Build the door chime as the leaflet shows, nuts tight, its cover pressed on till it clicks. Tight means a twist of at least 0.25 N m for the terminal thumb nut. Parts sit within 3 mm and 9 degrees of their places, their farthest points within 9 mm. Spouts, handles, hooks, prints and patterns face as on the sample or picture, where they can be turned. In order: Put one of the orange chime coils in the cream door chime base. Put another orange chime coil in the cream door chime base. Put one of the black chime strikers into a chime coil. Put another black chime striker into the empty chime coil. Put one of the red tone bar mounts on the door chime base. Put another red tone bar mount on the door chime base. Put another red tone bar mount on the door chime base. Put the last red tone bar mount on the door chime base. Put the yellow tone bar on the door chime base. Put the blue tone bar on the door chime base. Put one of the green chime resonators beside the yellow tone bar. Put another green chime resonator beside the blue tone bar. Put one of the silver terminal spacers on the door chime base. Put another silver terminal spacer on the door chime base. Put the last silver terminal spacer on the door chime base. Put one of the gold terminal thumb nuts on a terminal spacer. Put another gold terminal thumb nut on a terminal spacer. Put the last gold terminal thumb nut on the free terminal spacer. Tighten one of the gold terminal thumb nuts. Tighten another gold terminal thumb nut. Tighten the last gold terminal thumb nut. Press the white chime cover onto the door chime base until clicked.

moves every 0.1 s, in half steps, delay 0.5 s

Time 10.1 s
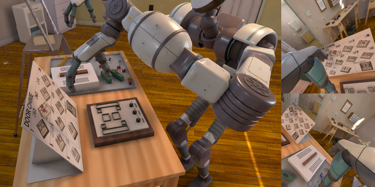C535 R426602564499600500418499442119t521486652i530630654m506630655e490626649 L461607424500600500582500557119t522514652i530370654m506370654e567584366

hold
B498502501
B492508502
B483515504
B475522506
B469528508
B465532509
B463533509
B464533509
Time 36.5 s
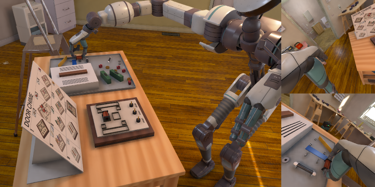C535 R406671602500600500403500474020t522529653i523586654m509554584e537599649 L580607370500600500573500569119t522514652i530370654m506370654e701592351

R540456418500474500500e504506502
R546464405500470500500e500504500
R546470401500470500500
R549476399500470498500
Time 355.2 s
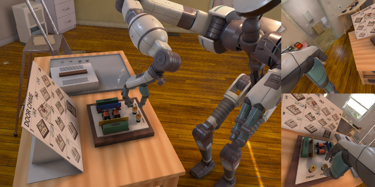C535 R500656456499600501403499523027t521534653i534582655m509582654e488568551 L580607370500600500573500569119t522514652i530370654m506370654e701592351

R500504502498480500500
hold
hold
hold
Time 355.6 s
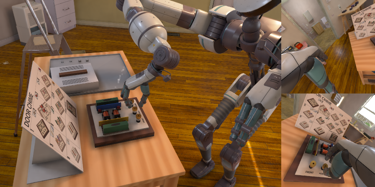C535 R501656457499600500400499499027t521534653i534582655m509582654e488569559 L580607370500600500573500569119t522514652i530370654m506370654e702592351

R500510498
R500518498
R500524500500500498500
R500522500
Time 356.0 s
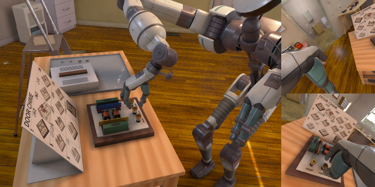C535 R500656457499600499401499487027t521534653i534582655m509582654e489569565 L580606370500600500573500569119t522514652i530370654m506370654e701592351

R500518500
R500514500
hold
hold
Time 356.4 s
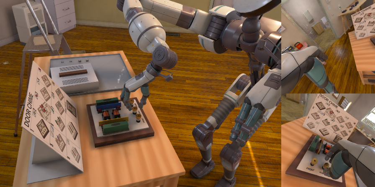C535 R501659457499600499401499487027t521534653i534582655m509582654e489570564 L580607370500600500573500569119t522514652i530370654m506370654e701592351

hold
R500500500
Rt500502500i500498500m500498500
Rt500505500i500494500m500495500
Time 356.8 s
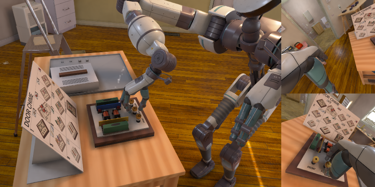C535 R501663457500600499401500487027t521534653i534582655m509582654e488572564 L580607370500600500573500569119t522514652i530370654m506370654e701592351

hold
Rt500505500i500494500m500495500
Rt500499500i500494500m500495500
Rt500499500i500494500m500498500
Rt501507499i499496499m500497499
Rt502522493i498491496m500491495
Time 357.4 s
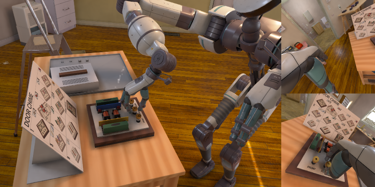C535 R500663457500600499401500487021t521537653i534579655m509579654e488573564 L580607370500600500573500569119t522514652i530370654m506370654e701592351

Rt504535487i497486494m499485493
Rt503530489i498487495m499487494
Rt502526491i498489496m499488495
Rt502525491
hold
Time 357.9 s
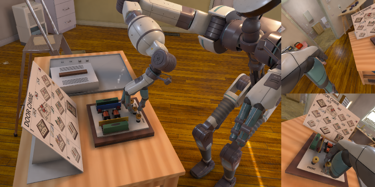C535 R500663457500600499401500487016t521538653i534573655m509576655e488573564 L580607370500600500573500569119t522514652i530370654m506370654e701592351

hold
R498502500500518500500e499494478
R498504500500534500500
R498504498500540500500t503529489i497487495m499487494
R498504498502540500500t505532486i497486494m499484492
R498504500502542500500t507536484i497485493m499482491e498500449
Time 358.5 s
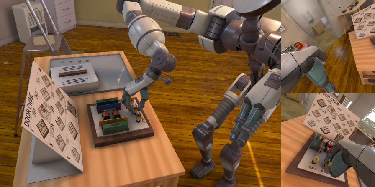C535 R501663457500600499401500487012t522541653i534572654m509575654e488573563 L580607370500600500573500569119t522514652i530370654m506370654e701592351

R498504500500542500500i497486494
R498502500500540500500t510535485
R498502500502540498500e498504464
R498502500502542498500
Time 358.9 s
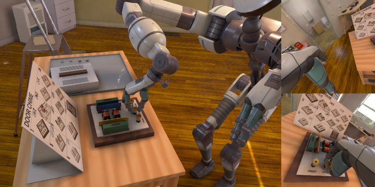C535 R501663456500600498400500509012t518541653i534571654m509576654e487572557 L580607370500600500573500569119t522514652i530370654m506370654e701592351

R498502500500540500500t515535485m499480491
R498502502500526500500
hold
Rt519535485i497490496m497478490
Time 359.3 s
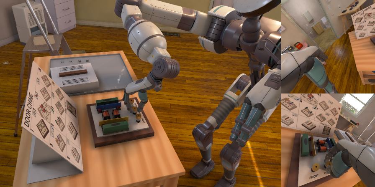C535 R500663456500600498407500537010t514542652i534569653m509577654e487573549 L580607370500600500573500569119t522514652i530370654m506370654e701592351

hold
Rt515527491i498492497m498483493
R500500502t505509498i500497499m501494498
R500498504t497500500i501500500m502500500
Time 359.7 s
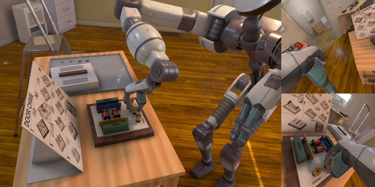C535 R500663456500600499418501557010t512543651i534568653m510578654e487575543 L580607370500600500573500569119t522514652i530370654m506370654e702591352

Rt497500500i500501500m501500500
R500498502t498500499i500502500m501501500
Rt500500499
Rt500499499i500504500m500503500
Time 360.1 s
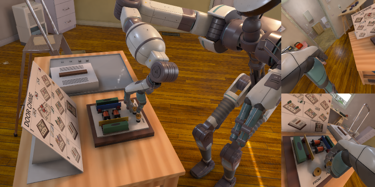C535 R500663456500600499418501557010t515542652i533568653m509578654e487575542 L580607370500600500573500569119t522514652i530370654m506370654e702591352

Rt503494500i500510501m499506500
Rt507494500i500512501m499505499
Rt508496501i499510501m499502499
Ri499504501m499498500
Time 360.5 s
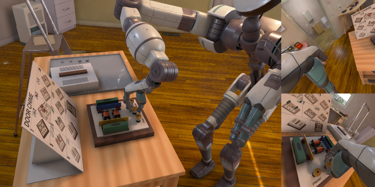C535 R500663456500600499418501557015t512539652i534569653m510579655e487575543 L580607370500600500573500569119t522514652i530370654m506370654e702591352

Rt503501501
Rm500498500
hold
Rm500499500
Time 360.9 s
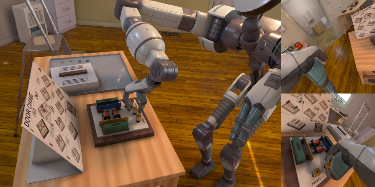C535 R500663456500600499418501557028t517534652i534580654m510585654e487575543 L580607370500600500573500569119t522514652i530370654m506370654e702591352

R500492500500498500500
R500476500500496500500e506482503
R502468498500476500500e506474519
R503466492500448500500e505474539
R503472490500428500500e505478555
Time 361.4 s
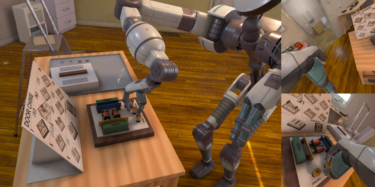C535 R500663456500600499418501557027t521534653i533582655m509582654e487575543 L580607370500600500573500569119t522514652i530370654m506370654e702591352

R503482492500422498500e503490571
R503488492500420498500e505498577
R501490490498420500500e506504583
R503494490498420500500e508510586
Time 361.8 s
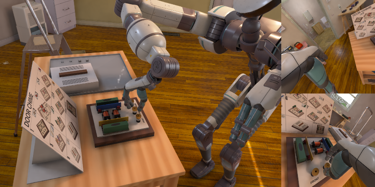C535 R500658455500600499411501547027t521534653i533582655m509582655e487572545 L580607370500600500573500569119t522514652i530370654m506370654e701592351

R503492490498420500500e509514588
R505496491498418498500e509524588
R503496490498418498500e513520578
R501498490498420498500e512518568
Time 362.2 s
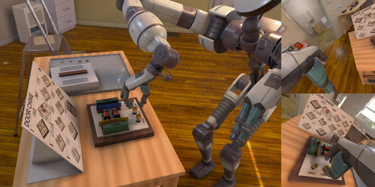C535 R501654453501600501400501492027t521534653i533582655m509582655e488568558 L580607370500600500573500569119t522514652i530370654m506370654e701592351

R503498490496420498500e511520556
R503496490496424498500e509514539
R501498492496428500500e507508525
R501500492498432498500
